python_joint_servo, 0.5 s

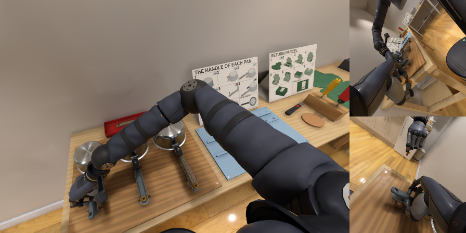R joints 85 0 -115 92 84 -27 8, 368 181 828, -10 2 -100, 5 100 2, 4, tips 17 33 107, 19 59 108, 6 45 63, -10 43 56, -22 41 51. L joints -49 57 35 110 123 -71 -110, 299 367 857, 30 -30 -91, 1 95 -31, 5, tips 18 -32 107, 18 -59 108, 7 -45 63, -10 -42 56, -22 -42 50. Torso joints 690. Base. Head -23 46. Camera 125 -31 1403, 64 -27 -72, -39 -92 0
right.servo_j([1.479, 0.007, -2.010, 1.606, 1.460, -0.469, 0.148])
right.gripper.move(0.004)
right.move_thumb(0.017, 0.033, 0.107)
right.move_index(0.019, 0.059, 0.108)
right.move_middle(0.006, 0.045, 0.063)
right.move_ring(-0.010, 0.043, 0.056)
right.move_little(-0.022, 0.041, 0.051)
left.servo_j([-0.862, 1.001, 0.604, 1.924, 2.139, -1.243, -1.918])
left.gripper.move(0.005)
left.move_thumb(0.018, -0.032, 0.107)
left.move_index(0.018, -0.059, 0.108)
left.move_middle(0.007, -0.045, 0.063)
left.move_ring(-0.010, -0.042, 0.056)
left.move_little(-0.022, -0.042, 0.050)
torso.move(0.690)
base.move(0.000, 0.000, 0.000)
head.move(-0.400, 0.799)

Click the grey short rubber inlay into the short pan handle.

right.servo_j([1.484, 0.005, -2.020, 1.588, 1.385, -0.458, 0.174])
right.gripper.move(0.000)
right.move_thumb(0.019, 0.039, 0.103)
right.move_index(0.020, 0.051, 0.104)
right.move_middle(0.007, 0.044, 0.063)
right.move_little(-0.021, 0.041, 0.051)
left.gripper.move(0.000)
left.move_thumb(0.018, -0.044, 0.100)
left.move_index(0.020, -0.048, 0.101)
left.move_ring(-0.010, -0.043, 0.056)
head.move(-0.402, 0.798)
